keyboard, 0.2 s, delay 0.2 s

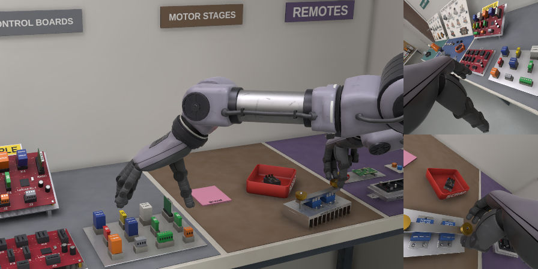R 332 539 1302, 1 100 0, -18 0 98, 36, tips 15 21 124, 23 72 126, 5 72 125, -11 40 65, -27 38 59. L -72 448 969, 0 100 0, 99 0 -17, 96, tips 15 12 123, 26 -105 124, 5 -106 125, -16 -106 122, -40 -102 103. Base. Camera 1483, 1 32 95, 100 -2 0

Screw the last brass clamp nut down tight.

R> d1 q22 x1
